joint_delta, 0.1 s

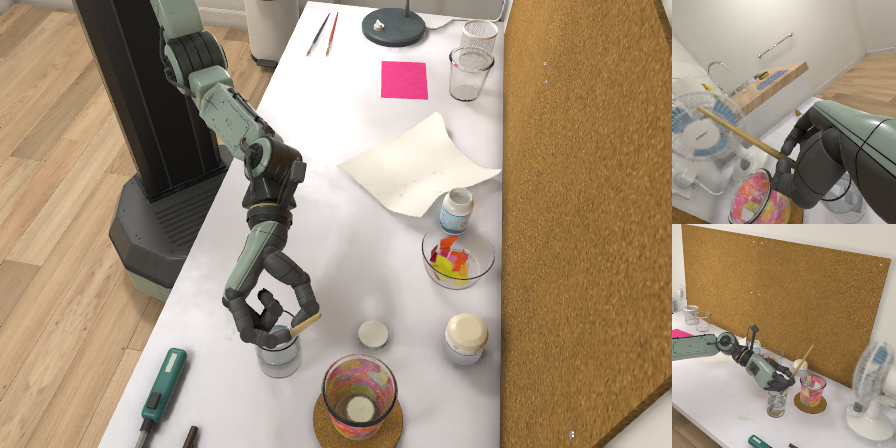R joints 4 36 65 -44 -43 124, 915 -146 141, 91 9 -40, 7 -100 -4, 0, tips 22 41 128, 25 65 131, 8 55 76, -14 52 67. Torso joints 537. Camera 1231 -294 786, -53 36 -77, 55 83 1

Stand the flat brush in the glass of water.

R500496507503498497500t499499500m500499500r500500500
